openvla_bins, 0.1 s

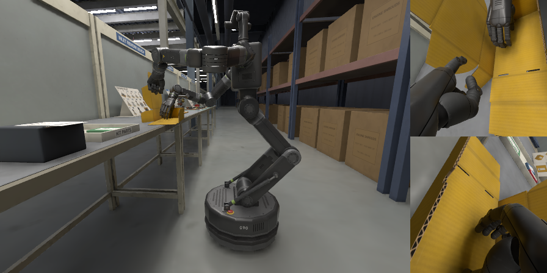R -259 -136 1304, -19 96 20, -17 17 -97, 60, tips 14 9 124, 21 82 125, 4 86 125, -13 87 122, -28 89 109. L -247 -210 1002, -1 98 20, 52 17 -84, 0, tips 31 -84 88, 27 -143 96, 6 -40 64, -10 -38 58, -21 -38 54. Base. Camera 938, -2 -98 -18

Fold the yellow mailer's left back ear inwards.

128 128 128 128 128 128 164 128 128 128 128 128 128 128 128 128 128 128 128 128 128 128 125 137 115 123 135 126 0 128 128 128 128 128 128 128 128 128 128 128 128 128 128 128 128 128 128
